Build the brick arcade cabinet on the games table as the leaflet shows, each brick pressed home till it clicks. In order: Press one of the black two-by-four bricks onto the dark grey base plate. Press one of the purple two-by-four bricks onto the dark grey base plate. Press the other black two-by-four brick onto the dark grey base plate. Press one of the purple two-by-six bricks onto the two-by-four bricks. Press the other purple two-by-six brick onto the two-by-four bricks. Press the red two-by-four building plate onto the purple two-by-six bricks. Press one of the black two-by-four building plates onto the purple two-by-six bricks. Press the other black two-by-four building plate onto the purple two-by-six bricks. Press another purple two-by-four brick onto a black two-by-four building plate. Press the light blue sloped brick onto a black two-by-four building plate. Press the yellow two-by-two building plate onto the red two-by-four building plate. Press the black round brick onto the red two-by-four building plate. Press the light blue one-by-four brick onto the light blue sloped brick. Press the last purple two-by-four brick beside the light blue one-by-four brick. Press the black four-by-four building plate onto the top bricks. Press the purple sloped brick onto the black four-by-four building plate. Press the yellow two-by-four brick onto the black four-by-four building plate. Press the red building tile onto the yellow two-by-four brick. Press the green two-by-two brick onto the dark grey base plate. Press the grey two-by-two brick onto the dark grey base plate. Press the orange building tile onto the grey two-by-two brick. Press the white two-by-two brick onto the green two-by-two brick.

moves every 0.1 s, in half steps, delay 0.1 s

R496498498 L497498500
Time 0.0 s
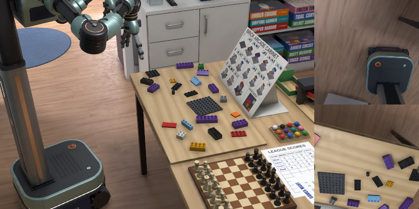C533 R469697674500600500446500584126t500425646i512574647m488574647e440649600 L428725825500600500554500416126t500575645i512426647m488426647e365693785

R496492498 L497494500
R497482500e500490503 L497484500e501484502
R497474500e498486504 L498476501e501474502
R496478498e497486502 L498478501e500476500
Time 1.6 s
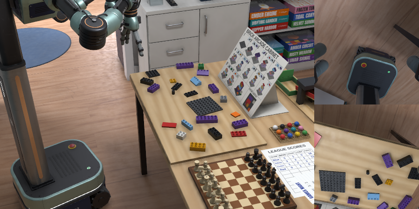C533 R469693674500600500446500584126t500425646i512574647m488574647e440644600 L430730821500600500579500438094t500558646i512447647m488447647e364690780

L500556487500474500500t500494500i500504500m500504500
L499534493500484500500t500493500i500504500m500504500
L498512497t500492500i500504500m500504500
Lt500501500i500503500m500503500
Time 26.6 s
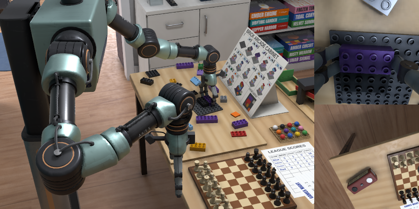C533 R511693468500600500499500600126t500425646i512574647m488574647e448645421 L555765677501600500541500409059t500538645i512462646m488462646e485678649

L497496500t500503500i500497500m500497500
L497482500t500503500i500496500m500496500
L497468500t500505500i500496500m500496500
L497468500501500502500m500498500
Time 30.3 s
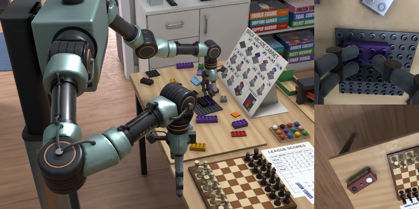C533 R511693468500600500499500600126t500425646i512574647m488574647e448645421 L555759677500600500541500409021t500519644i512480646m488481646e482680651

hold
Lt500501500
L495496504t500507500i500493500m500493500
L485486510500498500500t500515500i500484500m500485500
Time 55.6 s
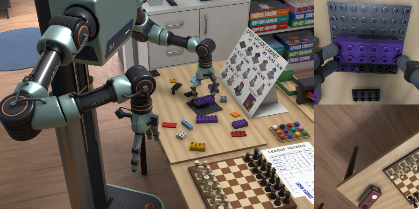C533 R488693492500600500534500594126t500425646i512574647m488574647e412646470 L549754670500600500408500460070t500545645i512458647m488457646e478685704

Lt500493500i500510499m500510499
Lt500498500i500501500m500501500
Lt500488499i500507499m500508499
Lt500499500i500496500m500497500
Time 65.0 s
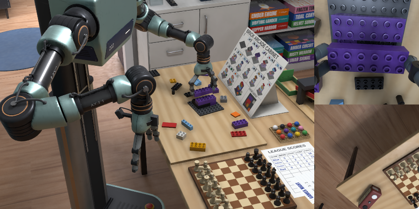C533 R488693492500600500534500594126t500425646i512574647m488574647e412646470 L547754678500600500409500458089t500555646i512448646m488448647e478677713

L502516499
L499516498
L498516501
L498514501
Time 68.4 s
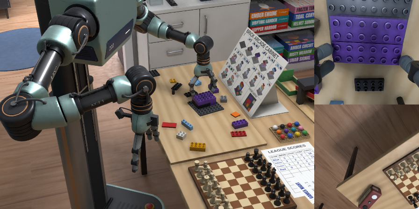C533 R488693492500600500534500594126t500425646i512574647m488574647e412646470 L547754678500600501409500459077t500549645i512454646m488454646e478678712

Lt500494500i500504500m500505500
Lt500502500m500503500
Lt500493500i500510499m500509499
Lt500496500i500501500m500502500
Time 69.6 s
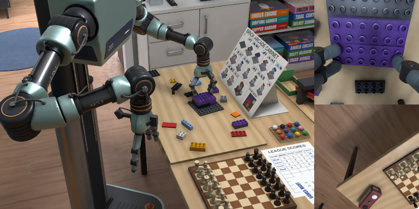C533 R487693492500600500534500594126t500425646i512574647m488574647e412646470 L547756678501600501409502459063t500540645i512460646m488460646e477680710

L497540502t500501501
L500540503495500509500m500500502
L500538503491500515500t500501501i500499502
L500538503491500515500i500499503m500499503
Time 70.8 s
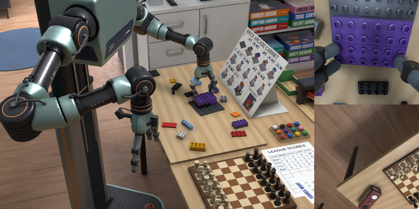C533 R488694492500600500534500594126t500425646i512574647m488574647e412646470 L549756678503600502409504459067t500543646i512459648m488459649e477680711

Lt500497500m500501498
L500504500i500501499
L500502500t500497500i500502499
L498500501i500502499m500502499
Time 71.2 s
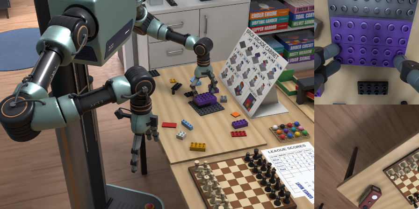C533 R488694492500600500534500594126t500425646i512574647m488574647e412646470 L549756678503600501409503459066t500542646i512459647m488459647e477680711

L498498501t500498500m500501499
L498496501t500495500i500503500m500503500
L498494501t500491499i500506500m500506500
L498490501t500490499i500507500m500507500
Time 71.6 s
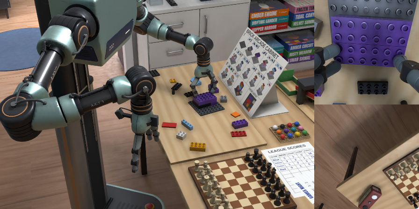C533 R488694492500600500534500594126t500425646i512574647m488574647e412646470 L548756678503600501409503459063t500541646i512461646m488461646e477679712

L498486501t500502500i500499500m500499500
L498488501
hold
hold
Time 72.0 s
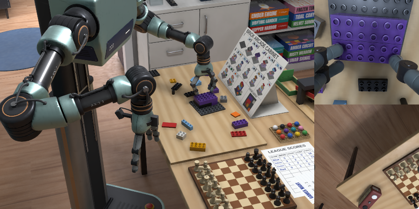C533 R488694492500600500534500594126t500425646i512574647m488574647e412646470 L549754678503600502409503459060t500540646i512462647m488462646e478678713

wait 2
Lt500502501i500497501m500497501
L498498501t500511502i500488502m500488502
Lt500521502i500479502m500476502
Lt500529500i500476501m500475501
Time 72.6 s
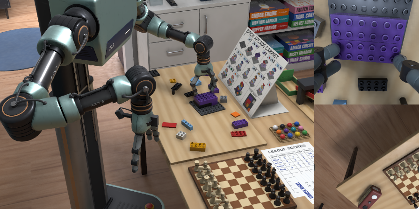C533 R488694492500600500534500594126t500425646i512574647m488574647e412646470 L549754678503600502409503459076t500547647i512454648m488454648e478677713

Lt500521499i500477498m500477498
Li500484497
Lt500507498
Lm500497499
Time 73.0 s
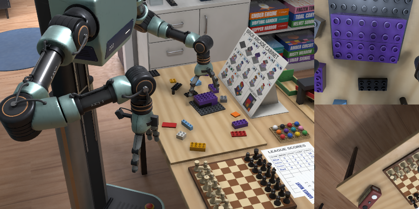C533 R488694492500600500534500594126t500425646i512574647m488574647e412646470 L548754678503600502409503459126t500572647i512428647m488428647e478677713

Lt500502499i500501500m500500499
L499496498t500491500i500510500m500509500
L501492494t500488500i500512500m500512500
L506488488500502500500t500489499i500511500m500512500
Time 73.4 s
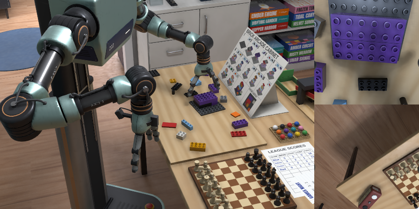C533 R488694492500600500534500594126t500425646i512574647m488574647e412646470 L548753678503600502409503459120t500570646i512433647m488432647e478677713

L509488480t500492499i500511500m500511500
L515492470500504500500t500493500i500512500m500512500
L517494463501506502500t500494500i500511500m500512500
L519498457501508502500t500494500i500511500m500512499
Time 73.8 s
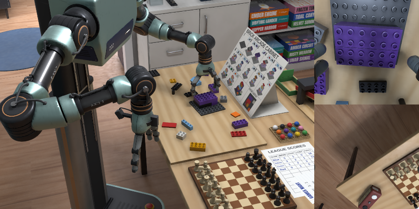C533 R488694492500600500534500594126t500425646i512574647m488574647e412646470 L551752673503600501408503461094t500559646i512447647m488447647e480683706

L522500451500508500500t500493500i500511495m500512494
L524502447500510500500t500492500i500512491m500512489
L527502445500510500500t500491500i500507493m500505494
L528504442500510500500t500491496i500504493m500504493
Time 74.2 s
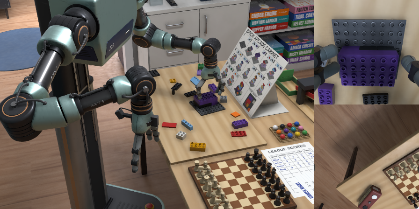C533 R488694492500600500534500594126t500425646i512574647m488574647e412646470 L556752663502600502406502467070t500550646i512462641m488463639e483692691

L529504441500510500500t500491492i500502495
L527504440498510501500t500491489i500502496
L528504442500510500500t500495493m500500499
L526506443500510500500t500497496
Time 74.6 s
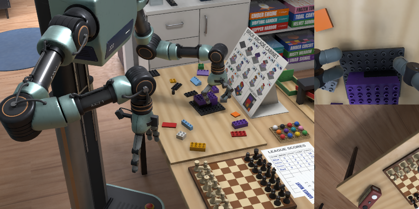C533 R488694492500600500534500594126t500425646i512574647m488574647e412646470 L563753650501600501403501474055t500538637i512465635m488466634e488697675

L528504442500510500500t500499503i500503500m500503500
L528504442500510500500t500501501i500499500m500499500
L529504443500510500500t500499500i500501500m500501500
L528504442500510500500t500499496i500499500m500499500
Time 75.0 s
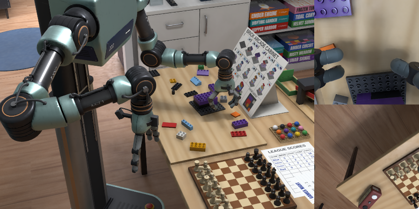C533 R488694492500600500534500594126t500425646i512574647m488574647e412646470 L569754638501600501402501481054t500537637i512466634m488466634e494698661

L528504442500508500500t500499497m500499500
L528506442498510501500
L527508445498510501500
L526508449500510500500
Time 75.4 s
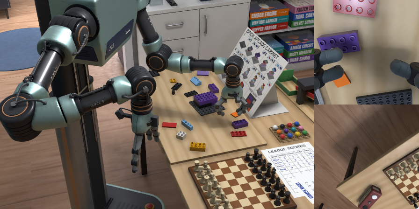C533 R488694492500600500534500594126t500425646i512574647m488574647e412646470 L575756625500600501401500488053t500536633i512466634m488465634e501696649

L522510454499508498500
L518512462499506498500
L513516469500506500500
L509516480
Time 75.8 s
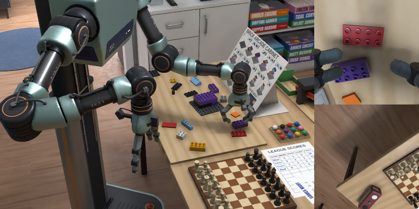C533 R488694492500600500534500594126t500425646i512574647m488574647e412646470 L580758616500600501400500494053t500536633i512466634m488465634e506692642

L506516488
L502512496
hold
hold
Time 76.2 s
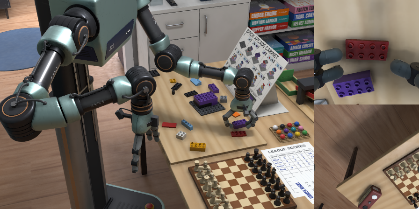C533 R488694492500600500534500594126t500425646i512574647m488574647e412646470 L581762613500600501400500495053t500536633i512466634m488465634e507691640

hold
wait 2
L498498504
hold
L500498503
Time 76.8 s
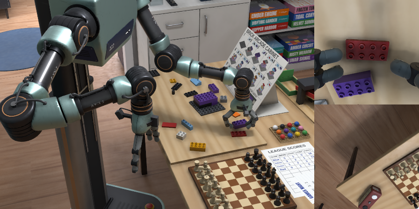C533 R488694492500600500534500594126t500425646i512574647m488574647e412646470 L581762613500600501400500495053t500536633i512466634m488465634e507692641

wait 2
L500518503497500500500
L498534504
L498536504
L498524501
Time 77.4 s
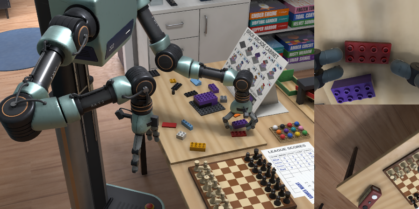C533 R488694492500600500534500594126t500425646i512574647m488574647e412646470 L581766613500600500400500495053t500536633i512466634m488465634e508691641

L498514501
hold
hold
hold
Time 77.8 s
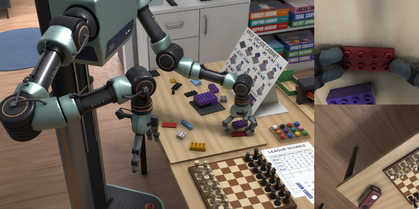C533 R488694492500600500534500594126t500425646i512574647m488574647e412646470 L581769613500600500400500495053t500536633i512466634m488465634e509691641

L498502501t500496496i500505496m500505496
L498504501
L500504500t500496497
L500502500t500500501i500499500m500500499
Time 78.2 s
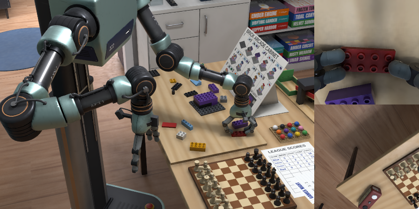C533 R488694492500600500534500594126t500425646i512574647m488574647e412646470 L581770613500600500400500495048t500534630i512469631m488469631e509691641

Lt500499502i500500501
Lt500497501i500501500m500501500
hold
Lt500496498i500503498m500503499
L500494503
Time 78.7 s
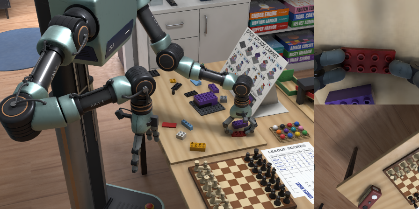C533 R488694492500600500534500594126t500425646i512574647m488574647e412646470 L581770613500600500400500495048t500534632i512469631m488469631e509691641

L500486503
L500478503
L497474502
L493472508500502500500i500502500
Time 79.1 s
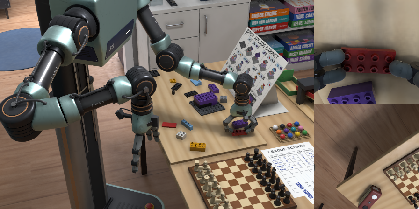C533 R488694492500600500534500594126t500425646i512574647m488574647e412646470 L581767613500600500400500495048t500534631i512469631m488469631e508691641

L488468517500506500500
L479468535500518500500
L466470553500534500500
L453474576500546500500
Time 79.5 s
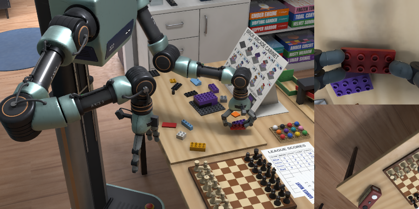C533 R488694492500600500534500594126t500425646i512574647m488574647e412646470 L578761618500600500400500504048t500534631i512468631m488469631e502695646

L443480589500552500500
L438484596500556500500
L438486596498558501500
L441488596500558503500
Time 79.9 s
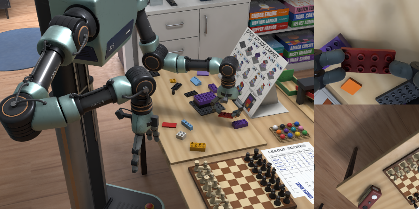C533 R488694492500600500534500594126t500425646i512574647m488574647e412646470 L566757636501600500409501542048t500534631i512469631m488469631e489699665

L441488596501558502500
L440488594500556500500
L440490594500556500500
L445492585500550500500
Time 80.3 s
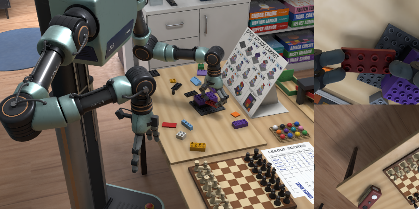C533 R488694492500600500534500594126t500425646i512574647m488574647e412646470 L553754656501600500434501575048t500534631i512468631m488469631e479693691

L452496574500544503500
L464502554500532503500
L476506537500520500500
L488506520500510500500
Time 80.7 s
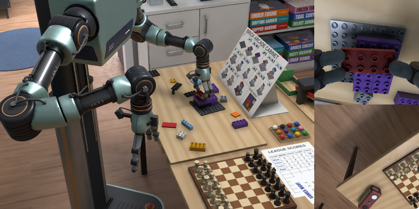C533 R488694492500600500534500594126t500425646i512574647m488574647e412646470 L544754670500600500459500591048t500534631i512468631m488469631e475683707

hold
L498498501
hold
L498500501
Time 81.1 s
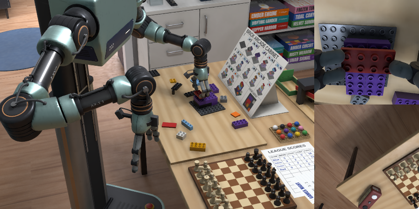C533 R488694492500600500534500594126t500425646i512574647m488574647e412646470 L543755671500600500461500592048t500534631i512468631m488469631e475682708

L497506500
L497510500500498497500
L497510500
L497508500
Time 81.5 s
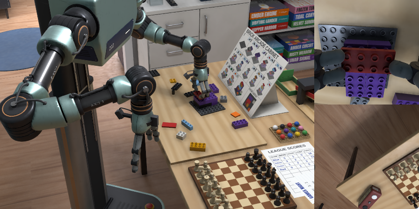C533 R488694492500600500534500594126t500425646i512574647m488574647e412646470 L543756671501600500460500592048t500534631i512468631m488469631e473683707

L498508501
L498508501
L498514501
L498518501
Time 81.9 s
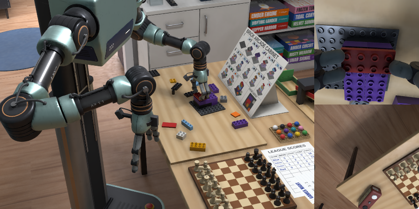C533 R488694492500600500534500594126t500425646i512574647m488574647e412646470 L543758671501600500460500592048t500534631i512468631m488468631e473684706

L498528501
L498536501
L497534502494500499500
L498530504492500499500
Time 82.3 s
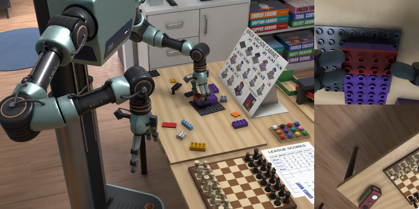C533 R487694492500600500534500594126t500425646i512574647m488574647e412646471 L543760671502600500461501592049t500536628i512469629m488469629e473685705

L497530505492500499500
L498526504
L497510502501500502500
L498496501507500505500
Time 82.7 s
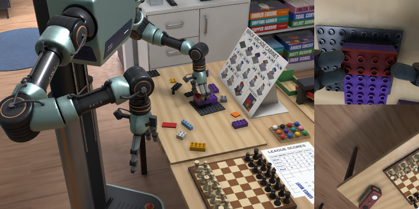C533 R487694492500600500534500594126t500425646i512574647m488574647e412647471 L543760671503600497461504592049t500535627i512468629m488468629e473684706

L498494501
Li500504500
hold
hold
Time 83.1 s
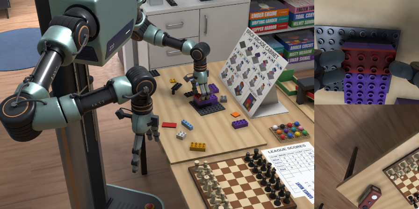C533 R488694492500600500534500594126t500425646i512574647m488574647e412646470 L543759671501600500461501592048t500534631i512469631m488469630e473684706

hold
hold
L497500500
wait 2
L497498500t500498500i500501500m500501500
Lt500500499i500501500m500501500
L498496501t500501501i500498501m500498502
L500494500t500502503i500497503m500497504
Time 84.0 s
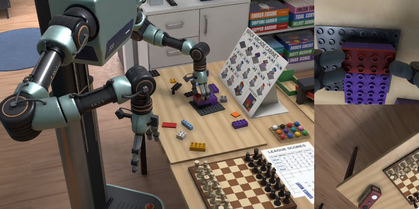C533 R488694492500600500534500594126t500425646i512574647m488574647e412646470 L543759671501600499461501592048t500534631i512469631m488469631e473684706

L500492500m500497503
L498490501
L498484504500498500500
L501478507500494500500t500501500
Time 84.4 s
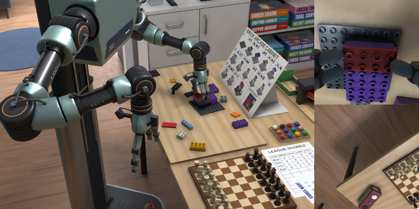C533 R488694492500600500534500594126t500425646i512574647m488574647e412646470 L543757671501600499461501592053t500536634i512466634m488466634e473683707

L506480526500474500500t500501499
L511486545500452500500
L513494558500436500500i500499501m500500501
L513498558500432500500
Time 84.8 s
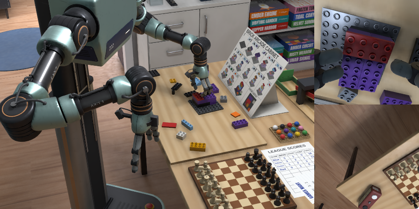C533 R488694492500600500534500594126t500425646i512574647m488574647e412646470 L545754677501600500440501580054t500537633i512465634m488466634e477675716

L513502561500430500500
L513502558500430500500t500499500
L513502561500430500500
L513502561500430500500
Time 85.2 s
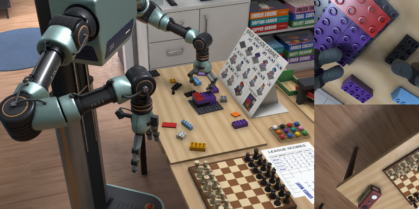C533 R488694492500600500534500594126t500425646i512574647m488574647e412646470 L548755690500600500408500540054t500536633i512464635m488466635e481666722

L513502558500432500500
L512502557500434500500
L510500548500442500500
L507500538500456500500
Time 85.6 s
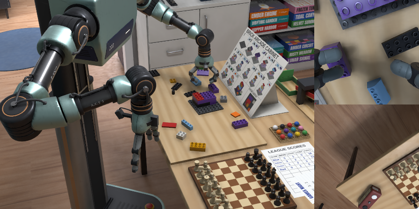C533 R488694492500600500534500594126t500425646i512574647m488574647e412646470 L551755702500600500400500492054t500536633i512464635m488466635e484660725

L503500520500476500500
L501498507
hold
hold
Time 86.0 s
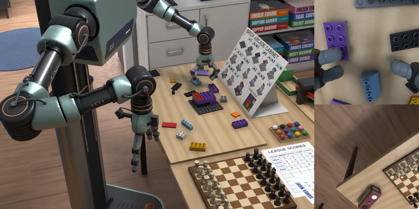C533 R488694492500600500534500594126t500425646i512574647m488574647e412646470 L552755706500600500403500477054t500536633i512464635m488466635e485659726

hold
hold
B501497504
B505490516
B510479534
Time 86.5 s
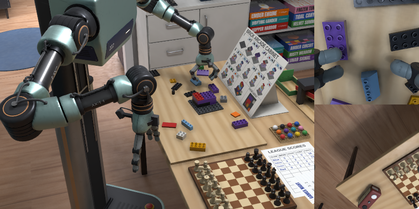C533 R490693492500600500532500595126t500425646i512574647m488574647e415646468 L550756707500600500403500476054t500536633i512464635m488466635e483659725

B515469550
L499496493502500499500 B520461561
B522458565
B522457568
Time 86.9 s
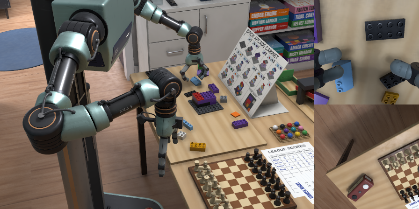C533 R511694485500600500516500599126t500425646i512574647m488574647e441646450 L534755707500600501408501460054t500536633i512464635m488466635e465659715

B519462562
B516468552
B512477538
B506488521
